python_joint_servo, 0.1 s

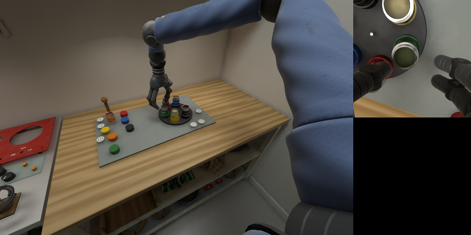R joints 119 27 -120 97 -71 24 37, 808 -146 985, 0 1 -100, -50 87 1, 58, tips 0 -41 176, 15 40 178, -15 39 178. Torso joints 608. Base. Camera 138 -32 1433, 73 -23 -64, -30 -95 0
arm.servo_j([2.086, 0.474, -2.099, 1.693, -1.239, 0.415, 0.645])
arm.gripper.move(0.058)
arm.move_thumb(0.000, -0.041, 0.176)
arm.move_index(0.015, 0.040, 0.178)
arm.move_middle(-0.015, 0.039, 0.178)
torso.move(0.608)
base.move(0.000, 0.000, 0.000)

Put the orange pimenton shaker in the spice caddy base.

arm.servo_j([2.080, 0.397, -2.074, 1.646, -1.243, 0.443, 0.692])
arm.gripper.move(0.068)
arm.move_thumb(0.000, -0.046, 0.176)
arm.move_index(0.015, 0.045, 0.178)
arm.move_middle(-0.015, 0.044, 0.178)
